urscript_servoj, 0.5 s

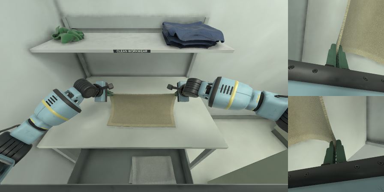R joints 96 40 -95 93 46 -57 -23, 639 -213 965, 65 3 -76, 76 0 65, 4. L joints 65 38 -49 92 46 -62 -54, 637 213 967, 63 -26 -73, -76 -1 -65, 3. Torso joints 486. Base. Head 0 43. Camera 137 0 1415, 73 0 -68, 0 -100 0
servoj([1.6771, 0.7011, -1.6607, 1.6152, 0.7995, -0.9938, -0.4015]) # right
rq_move(246) # right
servoj([1.1375, 0.6616, -0.8579, 1.6020, 0.8091, -1.0761, -0.9459]) # left
rq_move(248) # left
set_torso([0.486])
set_base([0.000, 0.000, 0.0000])
set_head([-0.0002, 0.7489])

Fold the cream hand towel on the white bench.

servoj([1.6684, 0.6900, -1.6610, 1.5888, 0.7973, -0.9801, -0.4088]) # right
rq_move(241) # right
servoj([1.1412, 0.6485, -0.8616, 1.5723, 0.8096, -1.0634, -0.9605]) # left
rq_move(255) # left
